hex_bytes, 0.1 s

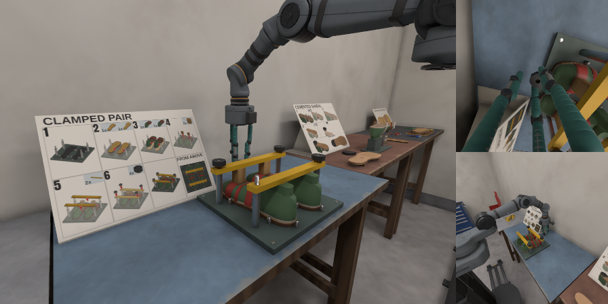R 38 229 742, -1 100 1, 99 0 12, 41. Base. Camera 311, 0 26 97, 100 0 0

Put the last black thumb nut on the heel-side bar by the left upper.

72F7E37217F481478FBE6800800800
